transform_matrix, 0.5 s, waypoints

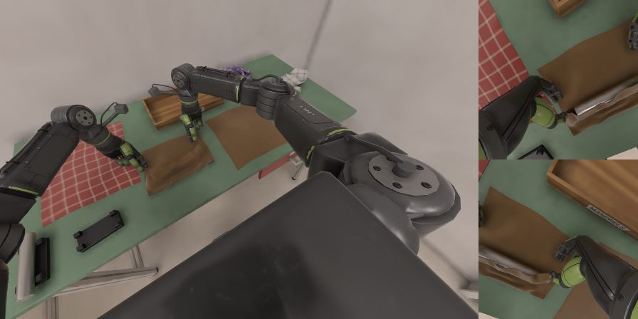R 526 -99 890, -70 18 -69, 71 0 -71, 28, tips 15 25 124, 23 69 125, 6 68 125, -10 40 66, -21 39 60. L 504 112 887, -70 -18 -69, -70 -1 71, 28, tips 15 -25 125, 24 -68 125, 6 -68 125, -10 -41 66, -21 -39 60. Base. Head -32 58. Camera 84 -36 1388, 45 -28 -85, -53 -85 0
right matrix: 0.128 0.706 -0.697 0.526 0.984 0.001 0.180 -0.099 0.128 -0.709 -0.694 0.890; gripper: 0.028; thumb: 0.015 0.025 0.124; index: 0.023 0.069 0.125; middle: 0.006 0.068 0.125; ring: -0.010 0.040 0.066; little: -0.021 0.039 0.060
left matrix: 0.132 -0.703 -0.699 0.504 -0.984 -0.010 -0.176 0.112 0.117 0.711 -0.693 0.887; gripper: 0.028; thumb: 0.015 -0.025 0.125; index: 0.024 -0.068 0.125; middle: 0.006 -0.068 0.125; ring: -0.010 -0.041 0.066; little: -0.021 -0.039 0.060
base: 0.000 0.000 0.000
head: -0.557 1.012

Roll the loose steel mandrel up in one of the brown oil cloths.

right matrix: 0.127 0.706 -0.697 0.511 0.984 0.001 0.180 -0.102 0.128 -0.708 -0.694 0.884
left matrix: 0.133 -0.703 -0.699 0.490 -0.984 -0.010 -0.177 0.110 0.117 0.711 -0.693 0.881; index: 0.023 -0.068 0.125
